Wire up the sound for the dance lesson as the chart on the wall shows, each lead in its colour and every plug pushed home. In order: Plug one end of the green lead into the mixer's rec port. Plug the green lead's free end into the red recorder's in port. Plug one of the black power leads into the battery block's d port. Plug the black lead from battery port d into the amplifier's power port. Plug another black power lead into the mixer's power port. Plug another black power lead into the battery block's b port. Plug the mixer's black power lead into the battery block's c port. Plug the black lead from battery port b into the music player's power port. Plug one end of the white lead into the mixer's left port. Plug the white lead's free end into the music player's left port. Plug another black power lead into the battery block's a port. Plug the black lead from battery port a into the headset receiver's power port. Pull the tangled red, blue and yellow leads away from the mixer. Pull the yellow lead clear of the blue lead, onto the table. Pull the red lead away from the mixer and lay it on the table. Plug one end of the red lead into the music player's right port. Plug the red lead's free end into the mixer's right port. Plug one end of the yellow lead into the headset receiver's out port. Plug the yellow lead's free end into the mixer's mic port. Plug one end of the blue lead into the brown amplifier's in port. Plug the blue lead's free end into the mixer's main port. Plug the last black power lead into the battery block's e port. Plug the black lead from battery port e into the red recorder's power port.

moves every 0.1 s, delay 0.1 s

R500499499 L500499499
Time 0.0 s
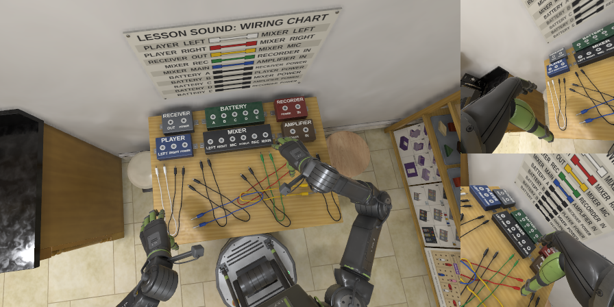C578 R547713291500600501454499589096t515488623i521606624m504606625r487607622l472604602e617709252 L451701233501600500547500412096t515512623i521394624m504394625r487393622l472396602e415682156

Lm500502500
Li498500500m500519499r500511501l500502501
Li496500500m500544485r500542494l502524507
Li495500500m501555462r502563467l506554496
Lm502540457r503550448l507560468
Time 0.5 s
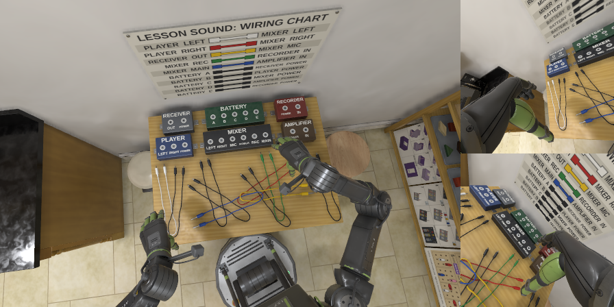C578 R547713291500600500454500589096t515488623i521606624m504606625r487607622l472604602e617709252 L451701233501600500547500412085t515512623i518395624m504429617r487424620l473412608e415682156

Li498500500m502517470l505537455
Ll501510465
Lm500501494l500500486
Lm500500495r500499495l500499494
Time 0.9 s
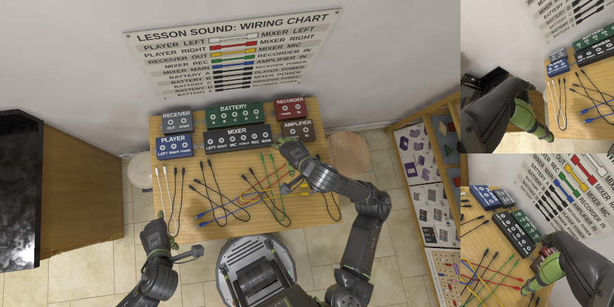C578 R547713291500600500454499589096t515488623i521606624m504606625r487607622l472604602e617709252 L451701233501600500547500412071t515512623i515395624m506457579r490461571l478461564e415682156

Rm500498500
Ri498500500m500481499r500489501l500498501
Ri496500500m500456485r500458494l502476507
Ri495500500m502445462r502437467l506446496
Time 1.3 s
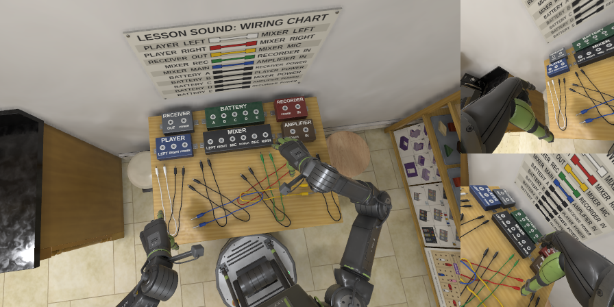C578 R547713291500600500454500589096t515488623i520606624m504593625r487599622l472602603e617709252 L451701233501600500547500412072t515512623i515394624m506457574r490460566l479461560e415682156

Rm502460457r503450448l507440468
Ri498500500m502483470l505463455
Rl501490465
Rm500499494l500500486
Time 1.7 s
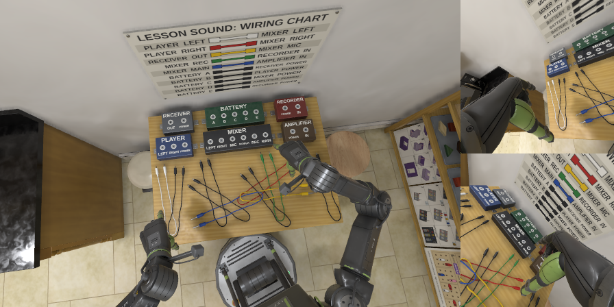C578 R547713291500600501454499589071t515488623i516605624m506544580r490539572l479538570e617709252 L451701233501600500547500412072t515512623i515394624m506457574r490460566l479461560e415682156

Rm500500495r500501495l500501494
R500496498 L500496498
R500489498e499491500 L500490498e500491500
R500481499e500482500 L500481499e500482500
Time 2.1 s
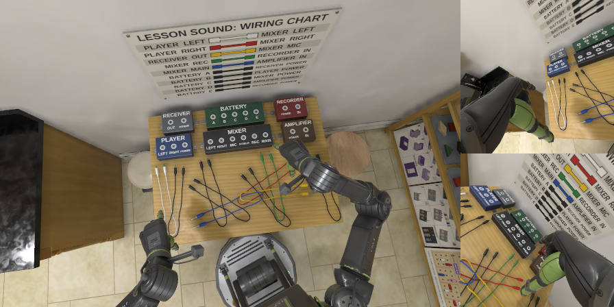C578 R547712291500600500454500589072t515488623i515606624m506543574r490540567l479539560e616709252 L451700233501600500547500412072t515512623i515394624m506457574r490460566l479461560e415681156

R500475499e499477501 L500475499e501478501
R500476499e498480501 L500477499e501480501
R500479498e498481501 L500479498e500482501
R500479498e499481500 L500479498e500481501
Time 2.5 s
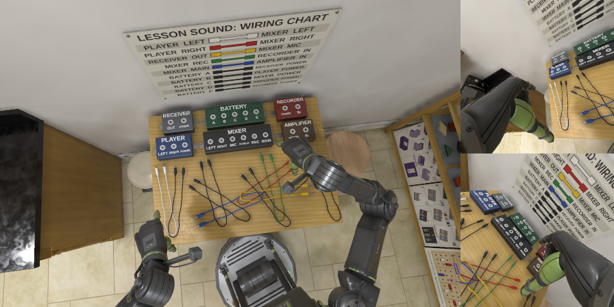C578 R547702291500600501454499589072t515488623i515606624m506543574r490540566l479539560e616701253 L451690233501600500547500412072t515512623i515394624m506457574r490460566l479461560e416673157

R500479499e500480500 L500480498e500480500
R500483499e501482500 L500483499e499482500
R500490498e502488499 L500490499e499488500
hold
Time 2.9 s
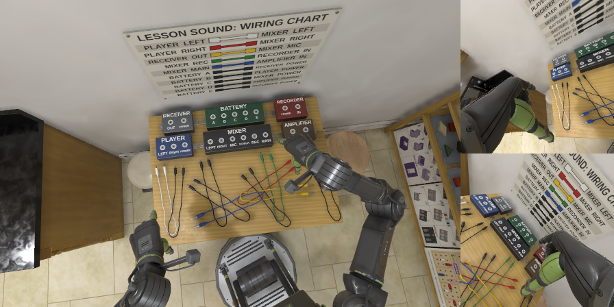C578 R547694291500600500454499589072t515488623i515606624m506543574r490540566l479539560e616692252 L451683233501600500547500412072t515512623i515394624m506457574r490460566l479461560e415664157

L500500498
hold
hold
R500498499
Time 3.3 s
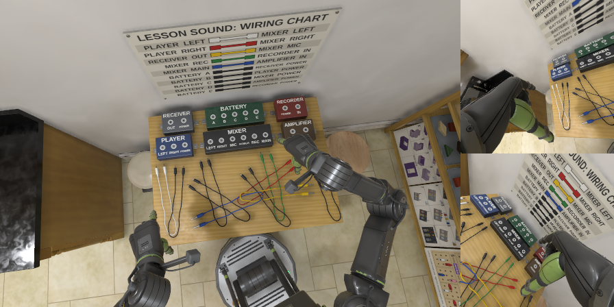C578 R546694291500600500454500589072t515488623i515606624m506543574r490540566l479539560e617691252 L451683233501600500547500412072t515512623i515394624m506457574r490460566l479461560e415663156

R500499499
R498500498499500502500
R496501497498501504500
R494501495497502506500
R491502494495502508500e504501498
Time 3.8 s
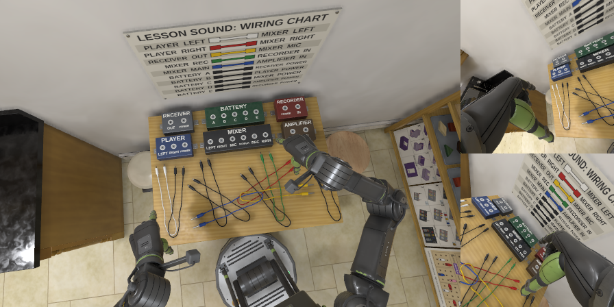C578 R545695290497600499454500589072t515488623i515606624m506543574r490540566l479539560e617692252 L451683233501600500547500412072t515512623i515394624m506457574r490460566l479461560e415663156

R488504492493502510500e504500498
R486504491491503512500e503504498
R483504489489504514500e503505498
R481502487487506517500e505502497
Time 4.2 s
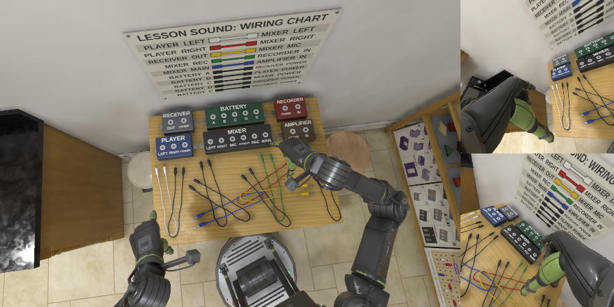C578 R540697287482598489457502590072t515488623i515606624m506543574r490540566l479539560e618693251 L451683233501600500547500412072t515512623i515394624m506457574r490460566l479461560e415663156

R480502485484507519500e507504496
R480500484481508520500e506505496
R480497483478509521500e508505495
R480494483475510522500e509506494
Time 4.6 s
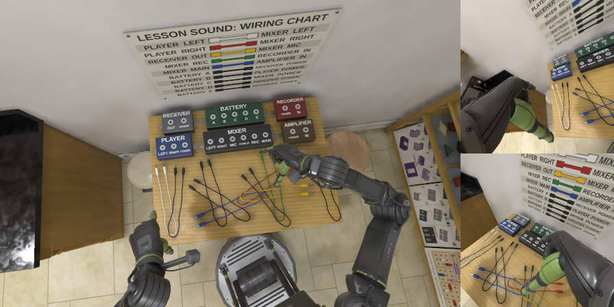C578 R530697281455584470465514593072t515488623i515606624m506543574r490540566l479539560e621694250 L451683233501600500547500412072t515512623i515394624m506457574r490460566l479461560e415663156

R481492484471512523500e508507494
R483488485468513524500e510505493
R485485488464514524500e512504492
R489482492460515524500e510506492
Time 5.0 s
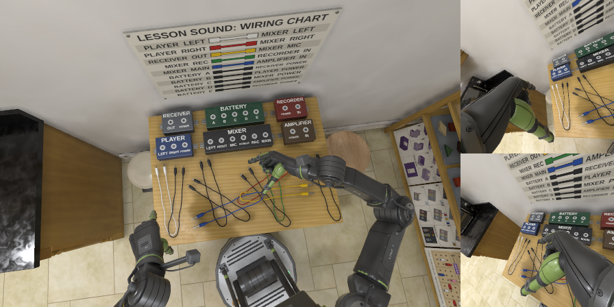C578 R520693273425546453471542586072t515488623i515606624m506543574r490540566l479539560e626696247 L451683233501600500547500412072t515512623i515394624m506457574r490460566l479461560e415663156

R492480498456516523500e510505492
R496480504453517523500e510503492
R500480511450517524500e511503491
R505481517446517525500e510505491
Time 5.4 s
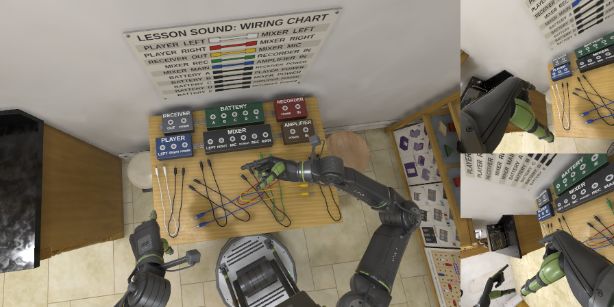C578 R516682273408485463467578553072t515488623i515606624m506543574r490540566l479539560e631698243 L451683233501600500547500412072t515512623i515394624m506457574r490460566l479461560e415663156

R509481523443516527500e510504491
R510482525443514528500e507502494
R509482525448512528500e503502497
R506483522456509527500e498504501
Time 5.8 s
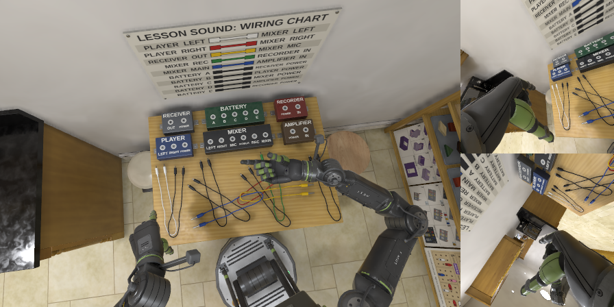C578 R520672285422441519439579493072t515488623i515606624m506543574r490540566l479539560e635699239 L451683233501600500547500412072t515512623i515394624m506457574r490460566l479461560e415663156

R504485519463507524500e495505503
R502491517466507521500e492505505
R500498516466507518500
R499507516465507515500
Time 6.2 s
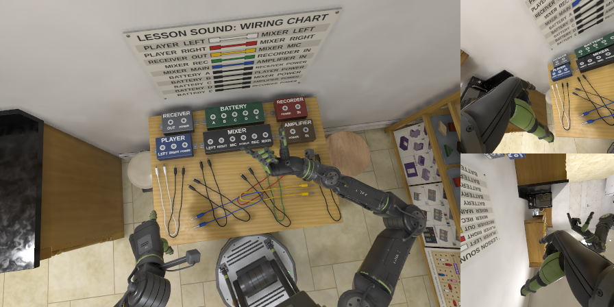C578 R523667297450443565414537466072t515488623i515606624m506543574r490540566l479539560e634700240 L451683233501600500547500412072t515512623i515394624m506457574r490460566l479461560e415663156

R499515513465506512500e490505506
R498523510464506509500e492506505
R499530507464506506500e494503504
R502532503463506504500e496499503
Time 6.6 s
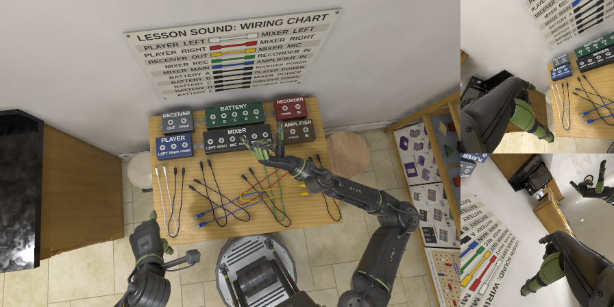C578 R523676305466478591406501465072t515488623i515606624m506543574r490540566l479539560e630702242 L451683233501600500547500412072t515512623i515394624m506457574r490460566l479461560e415663156

R506533500463506503500e500498501
R510533496463507502500e502497500
R514533491463508501500e503496499
R515531486464508500500e503495499
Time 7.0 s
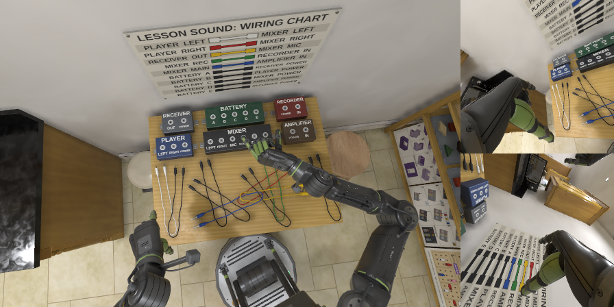C578 R526693305475529593404480481072t515488623i515606624m506543574r490540566l479539560e630701243 L451683233501600500547500412072t515512623i515394624m506457574r490460566l479461560e415663156

R514529482466507499500e503495499
R514526478468506499500e504496498
R513521475471505498500
R513519472472504497500
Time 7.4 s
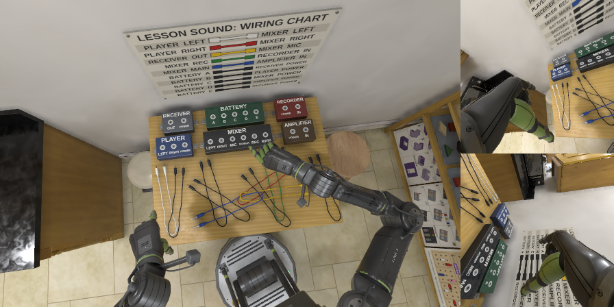C578 R533708297485571568403476503072t515488623i515606624m506543574r490540566l479539560e632699242 L451683233501600500547500412072t515512623i515394624m506457574r490460566l479461560e415663156

R512515471474503497500
R511512471476503496500
R510509472479502496500
R509506474481501496500
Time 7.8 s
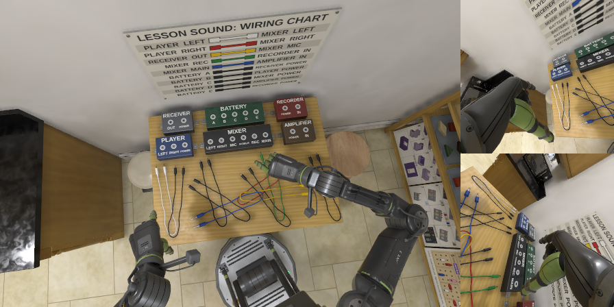C578 R539716284491593536403485517072t515488623i515606624m506543574r490540566l479539560e634697241 L451683233501600500547500412072t515512623i515394624m506457574r490460566l479461560e415663156

R509504476483501496500
R508502478486501497500
R507501481488500497500
R506501485491500497500
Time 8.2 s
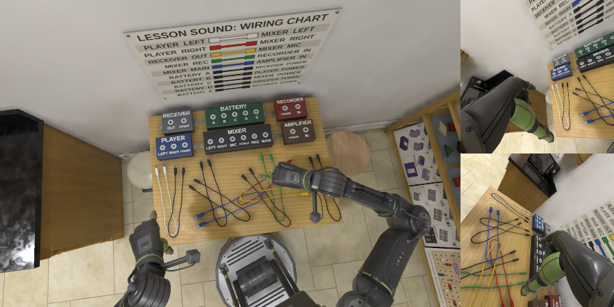C578 R543719273497599512402494521072t515488623i515606624m506543574r490540566l479539560e635696240 L451683233501600500547500412072t515512623i515394624m506457574r490460566l479461560e415663156

R504500488493500498500
R503499491495500499500
hold
hold
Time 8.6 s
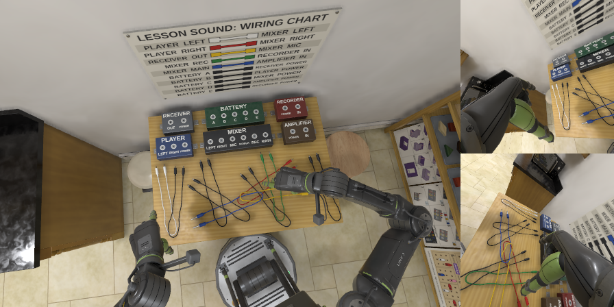C578 R545719267500600501402499522072t515488623i515606624m506543574r490540566l479539560e635695240 L451683233501600500547500412072t515512623i515394624m506457574r490460566l479461560e415663156

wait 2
R500499498
R500499497
R500498497
hold
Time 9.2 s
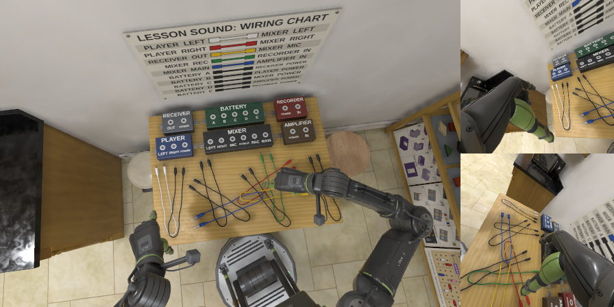C578 R545719267500600500402500522072t515488623i515606624m506543574r490540566l479539560e636695239 L451683233501600500547500412072t515512623i515394624m506457574r490460566l479461560e415663156

hold
Rt500502501i500498501 L494504493500504500500t500498501i500502501
Rt500512501i500489501 L488511487500508500500t500488501i500511501
Ri500488501 L481517481500512500500i500512501
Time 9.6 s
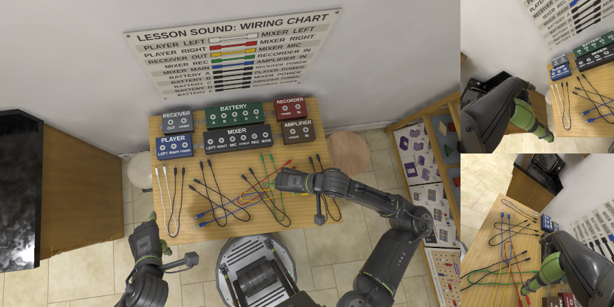C578 R545719267500600500402500522070t515489623i515604624m506543574r490540566l479539560e636695239 L449684231501600500543500410070t515511623i515396624m506457574r490460566l479461560e414664155

Rt500513501i500487500 L475522476500515500500t500487501i500513500
Ri500488500 L471526472500518500500i500512500
Rt500506498i500486500 L469528469500521500500t500494498i500514500
Rt500509499i500487500 L468529468500522499500t500491499i500513500
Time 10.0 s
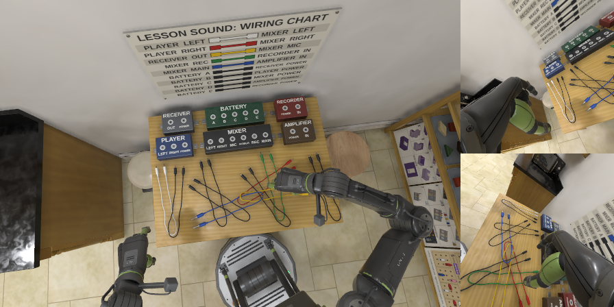C578 R545719267500600500402500522046t515504625i515586625m506543574r490540566l479539560e636695239 L438695221500600500520500402046t515496625i515414625m506457574r490460566l479461560e408674138

Rt500511500i500488500 L467529469500522499500t500489500i500512500
Rt500512500i500488500 L468530469500521500500t500488500i500512500
Rt500510500i500489500 L469529470500521500500t500490500i500511500
Rt500509500i500490500 L471527472500520500500t500491500i500510500
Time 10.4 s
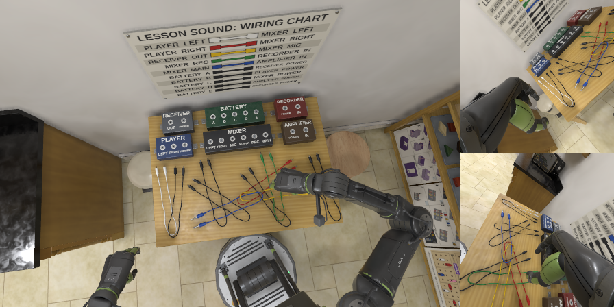C578 R545719266500600500402500522025t515517624i516570625m506543574r490540566l479539560e636695239 L424708207501600500488500401025t515483624i515430625m506457574r490460566l479461560e409683115

R500499500t500509500i500495500 L475523476500517501500t500491500i500505500
R500499500499500499500t500510500i500497500 L480518480500514501500t500490500i500503500
Rt500503499i500495499 L486513486500510500500t500497499i500505499
R501499499500500500500t501516495i503480493m500500498r500500498l500500498 L493507492499506500500t501484495i503520493m500500498r500500498l500500498
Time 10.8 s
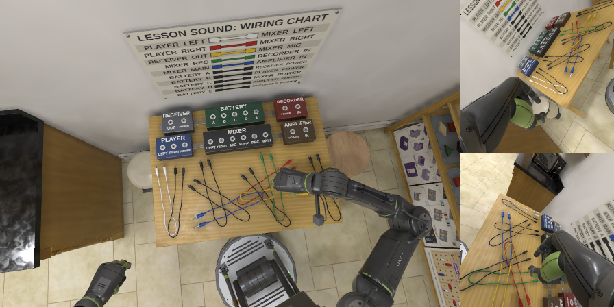C578 R545719267501600499402501521010t515528624i516563625m506543574r490540566l479539560e635695240 L413718198500600501465501406010t515472624i516438625m506457574r490460566l479461560e411684104

Rt500504499i500496499m500501500r500500499l501500500 Lt500496499i500504499m500499500r500500499l501500500
Rt502518495i503486494m500500498r500500498l500500499 Lt502482495i503514494m500500498r500500498l500500499
Rt499496503i498512504m500500501r500500501l500500501 Lt499504503i498488504m500500501r500500501l500500501
Rt500504499i500498499m500499500r500501500l500500499 Lt500496499i500501499m500500499r499500500l500500499
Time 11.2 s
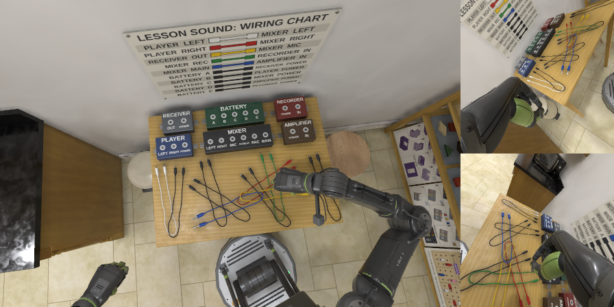C578 R545719266500600500402501522000t516539621i518550622m506544573r490540565l479539559e635695240 L412719197500600500462500408000t516461622i518450622m506456573r490460565l479461559e412685103

Rt499493502i498510503m500500502r500500501l500500501 Lt499507502i498490503m500500502r500500501l500500501
R502500500m500500501 L501498499m500500501r500500501
hold
Rt500498501i499503501 Lt500502501
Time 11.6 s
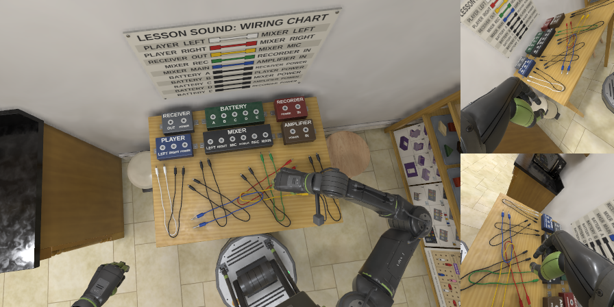C578 R545719267501600500402501522004t515533624i516560625m506543574r490540566l478539559e635695240 L412719197500600500462500408004t515467624i516440625m506456574r490460566l478461560e412685103

hold
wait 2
B502501496
B508503484
B516505467
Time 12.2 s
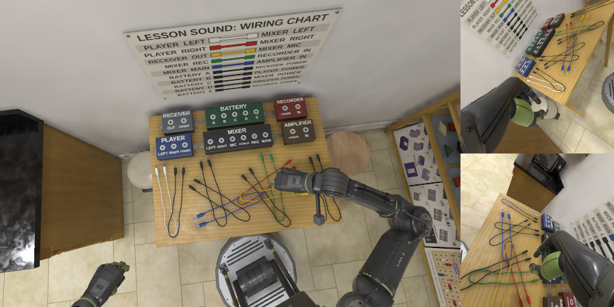C578 R545719267500600500402500522006t515532624i515562626m506543574r490540566l478539560e635695240 L413719197500600500461500408005t515468624i516439625m506456574r490460566l478461560e411685104

B524507451
B530508440
B533509435
B532509436
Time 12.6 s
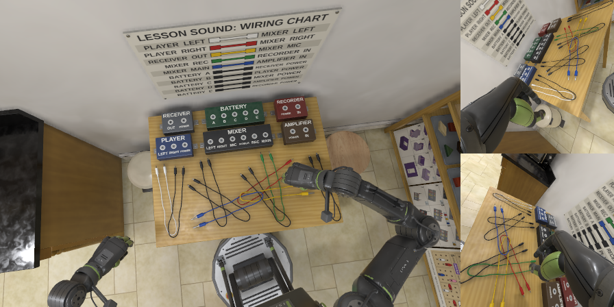C578 R555719272500600500406500535006t515532624i515562626m506543574r490540566l478539560e640695233 L414718221500600500449500414005t515468624i516439625m506456574r490460566l478461560e400685129

B529508442
B524506452
B516505467
B507502484
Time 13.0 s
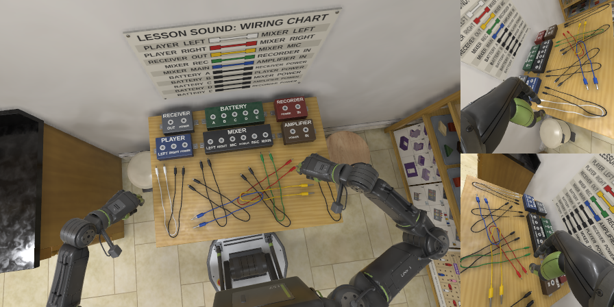C578 R568719278500600499414501551006t515532624i515562626m506543574r490540566l478539560e646695224 L420719253500600499435500424005t515468624i516439625m506456574r490460566l478461560e391684163

hold
hold
hold
hold
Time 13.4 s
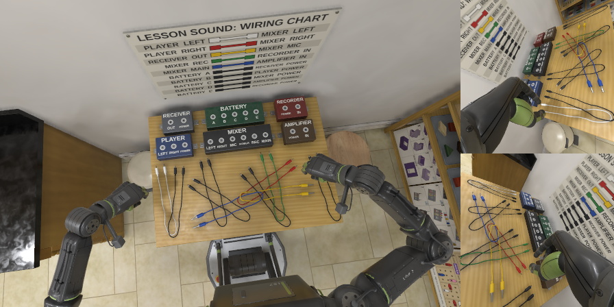C578 R571719277500600500415500553006t515532624i515562626m506543574r490540566l478539560e647695222 L422718256500600500433500426005t515468624i516439625m506456574r490460566l478461560e390684168

hold
hold
hold
hold
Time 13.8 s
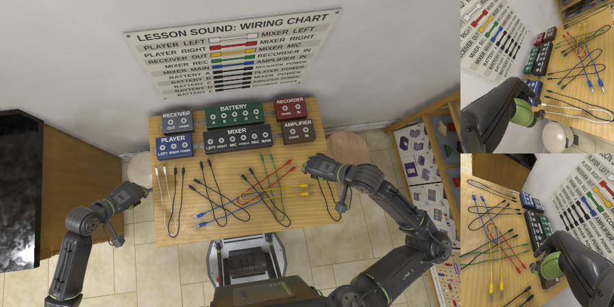C578 R570719278500600499415501553006t515532624i515562626m506543574r490540566l478539560e646695223 L422719257500600500433500426005t515468624i516439625m506456574r490460566l478461560e390685169

hold
L511501502502502502500
L523505507504503504500
L536508511506505505500
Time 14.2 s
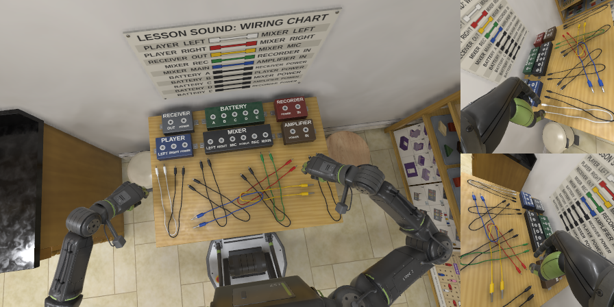C578 R571719278500600500415500553006t515532624i515562626m506543574r490540566l478539560e646695223 L424719257499600501432500427005t515468624i516439625m506456574r490460566l478461560e390685169

L545510513507506506500
L552512515509507507500
L557513517510508508500
L560515517511508508500
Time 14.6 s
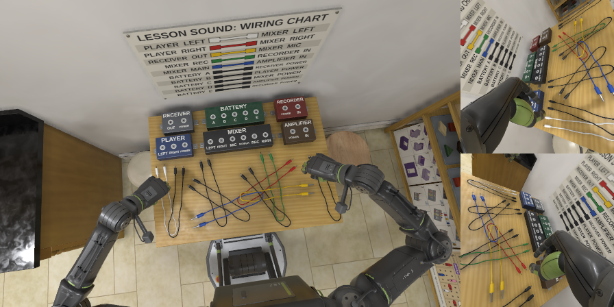C578 R571719278500600499415501553006t515532624i515562626m506543574r490540566l478539560e646695223 L442724264490599511426500433005t515468624i516439625m506456574r490460566l478461560e391687179

L560516517512508507500e514510546
L559515517512508506500e519511548
L558515517512509507500e524514550
L558517517512509506500e530519549
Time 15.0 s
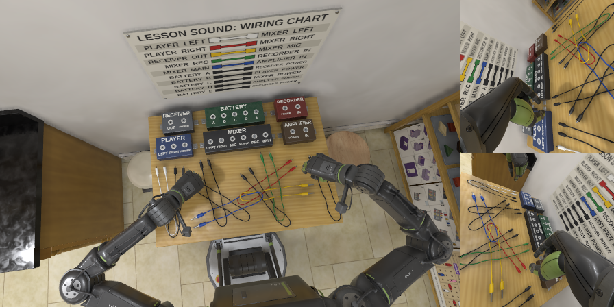C578 R571719278500600499415501553006t515532624i515562626m506543574r490540566l478539560e646695222 L467731273481594529418501442005t515468624i516439625m506456574r490460566l478461560e397692200

L558518517512508506500e534519547
L557519517512508506500
L557520517513508505500
L555521517513508504500
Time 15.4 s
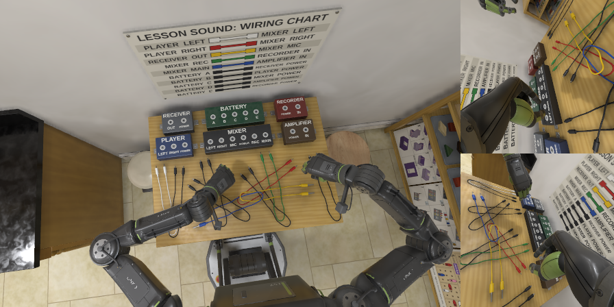C578 R571719278500600499415501553006t515532624i515562626m506543574r490540566l478539560e646695222 L493739282477585547411502454005t515468624i516439625m506456574r490460566l478461560e412700221

L554523517513508504500
L554525517513508504500
L551526516512507504500e546523517
L544525514511506503500
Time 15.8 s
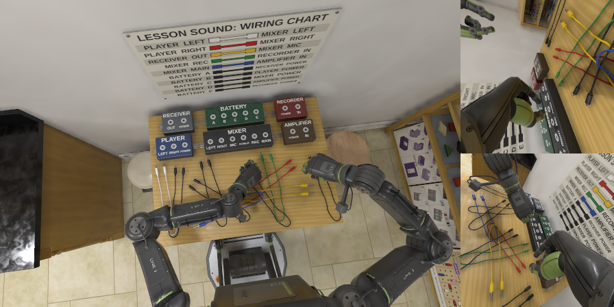C578 R571719278500600499415501553006t515532624i515562626m506543574r490540566l478539560e646695222 L518748291479574564406503465005t515468624i516439625m506456574r490460566l478461560e432711233

L535523512509505502500
L525522508506504502500
L516519505505503501500
L508516504503502501500
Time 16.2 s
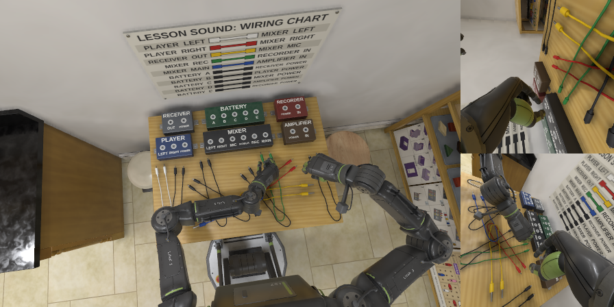C578 R571719278500600499415500553006t515532624i515562626m506543574r490540566l478539560e646695223 L535758297481564575404503473005t515468624i516439625m506456574r490460566l478461560e447719236

L503513502
L500507500501500500500
hold
hold
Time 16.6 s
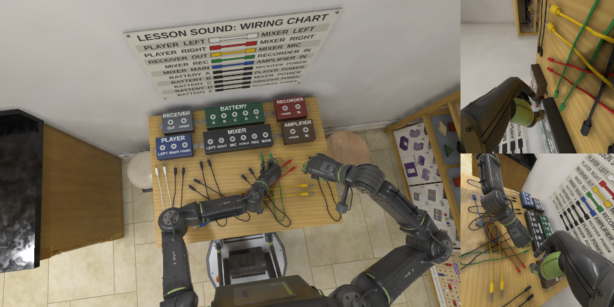C578 R571719278500600499415500553006t515532624i515562626m506543574r490540566l478539560e646695223 L538764298482562577403503475005t515468624i516439625m506456574r490460566l478461560e450723235

hold
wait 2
L498499500
hold
hold
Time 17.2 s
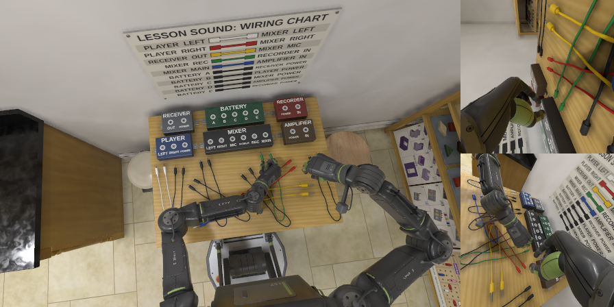C578 R571719278500600499415500553006t515532624i515562626m506543574r490540566l478539560e646695223 L537764298482561577403503475005t515468624i516439625m506456574r490460566l478461560e450723235

L499498499
hold
L499500499
L499505499
L499511500500501500500
L499516500
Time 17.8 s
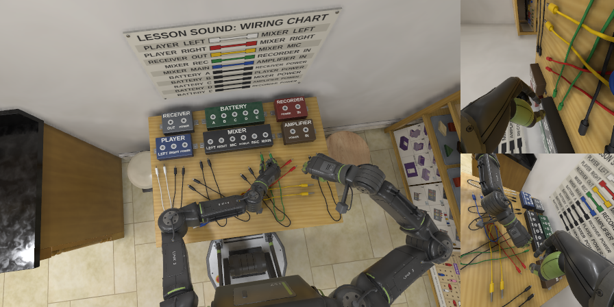C578 R571719278500600499415500553006t515532624i515562626m506543574r490540566l478539560e646695223 L537766298482561577403503475005t515468624i516439625m506456574r490460566l478461560e450724235

L499520499500501500500
L499521498e503508495
L499520499
L499515499
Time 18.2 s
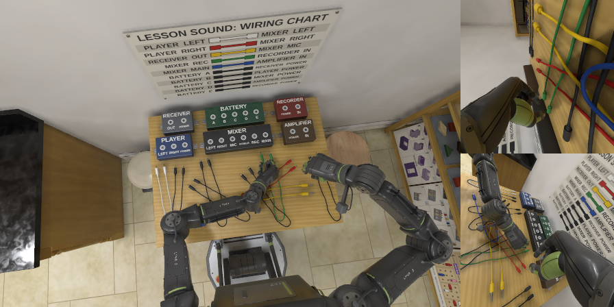C578 R571719278500600499415500553006t515532624i515562626m506543574r490540566l478539560e646695223 L537775299483561577403503476005t515468624i516439625m506456574r490460566l478461560e451728233

L499512498
L499508499
L499505499
L499504499
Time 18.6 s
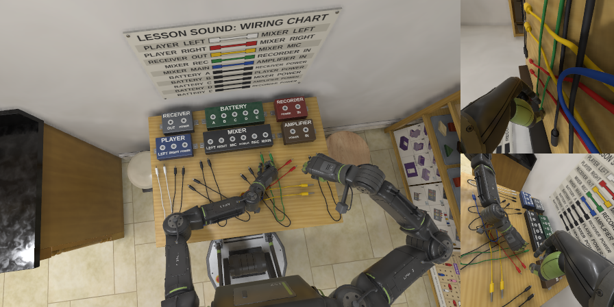C578 R571719278500600499415500553006t515532624i515562626m506543574r490540566l478539560e646695223 L537780299483561577403503476005t515468624i516439625m506456574r490460566l478461560e452731231

L499502499
L499501499
Li499499500
hold
Lt502500500
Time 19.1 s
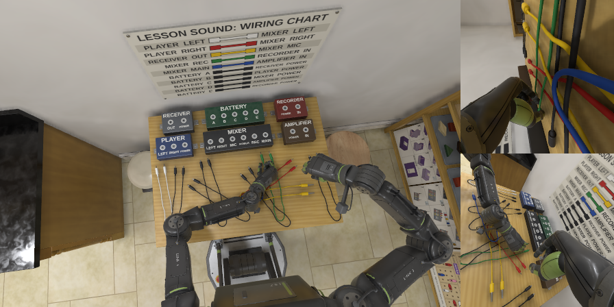C578 R571719278500600499415500553006t515532624i515562626m506543574r490540566l478539560e646695223 L537781298483561577403503476005t514468624i515439625m506456574r490460566l478461560e453731230

hold
L499502499i500498500
Lt502495500i500504500
L499503499
hold
Lt502495500i501506500
Lt501495500
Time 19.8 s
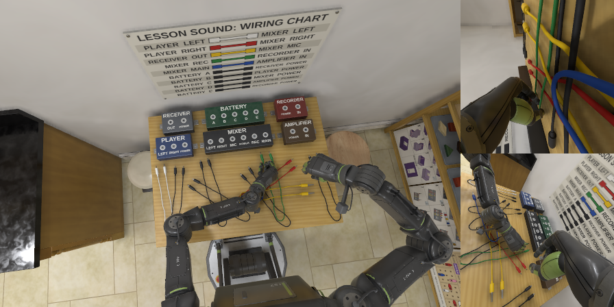C578 R571719278500600499415500553006t515532624i515562626m506543574r490540566l478539560e646695223 L537781298483561578403504476001t514465624i516441626m506456574r490460566l478461560e453732230

L498503500499500500500t501495500i501507500
Lt501495500i501508499
Lt501494500i502508498
L497503499t501493500i502509498
